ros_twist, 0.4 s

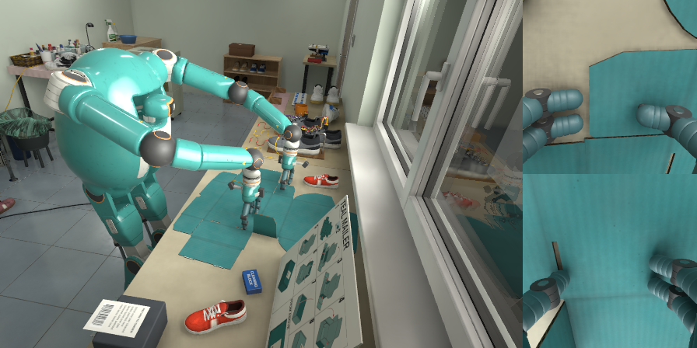R 527 -70 779, 0 1 -100, 0 100 1, 70, tips 0 -45 145, 12 42 146, -12 42 146. L 588 211 762, 0 -13 -99, 1 -99 13, 42, tips 0 30 129, 12 -29 130, -12 -29 130. Base. Camera 800 -933 1476, -23 84 -49, 95 30 6

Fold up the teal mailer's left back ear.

right_twist: {linear: {x: 0.000, y: 0.000, z: 0.000}, angular: {x: 0.00, y: 0.00, z: 0.00}}
right_gripper: {position: 0.075}
right_thumb: {thumb_x: 0.000, thumb_y: 0.000, thumb_z: 0.000}
right_index: {index_x: 0.000, index_y: 0.005, index_z: 0.001}
right_middle: {middle_x: 0.000, middle_y: 0.005, middle_z: 0.002}
left_twist: {linear: {x: 0.000, y: -0.001, z: -0.012}, angular: {x: 0.00, y: 0.00, z: 0.00}}
left_gripper: {position: 0.047}
left_thumb: {thumb_x: 0.000, thumb_y: 0.000, thumb_z: 0.000}
left_index: {index_x: 0.000, index_y: -0.002, index_z: 0.002}
left_middle: {middle_x: 0.000, middle_y: -0.003, middle_z: 0.001}
cmd_vel: {linear: {x: 0.000, y: 0.000}, angular: {z: 0.000}}
